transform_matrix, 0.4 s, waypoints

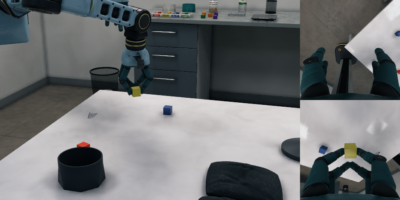R 364 -396 112, 3 14 -99, -97 24 0, 18, tips 19 -17 130, 19 18 131, -19 5 126, -19 -5 126. L 452 -71 256, 0 0 -100, 0 -100 0, 112, tips 19 66 131, 19 -66 131, -19 -66 131, -19 66 131. Camera -161 -1527 505, 43 84 -33, 89 -46 -1
right matrix: -0.234 -0.972 0.030 0.364 -0.961 0.235 0.144 -0.396 -0.147 0.005 -0.989 0.112; gripper: 0.018; thumb: 0.019 -0.017 0.130; index: 0.019 0.018 0.131; middle: -0.019 0.005 0.126; ring: -0.019 -0.005 0.126
left matrix: 1.000 0.002 -0.001 0.452 0.002 -1.000 0.003 -0.071 -0.001 -0.003 -1.000 0.256; gripper: 0.112; thumb: 0.019 0.066 0.131; index: 0.019 -0.066 0.131; middle: -0.019 -0.066 0.131; ring: -0.019 0.066 0.131

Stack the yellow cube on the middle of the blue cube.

right matrix: -0.618 -0.780 0.096 0.484 -0.772 0.625 0.112 -0.377 -0.147 -0.005 -0.989 0.097; gripper: 0.004; thumb: 0.019 0.008 0.118; index: 0.019 -0.022 0.104; middle: -0.019 -0.020 0.109; ring: -0.019 0.020 0.109
left matrix: 1.000 0.002 -0.001 0.452 0.002 -1.000 0.001 -0.071 -0.001 -0.001 -1.000 0.256
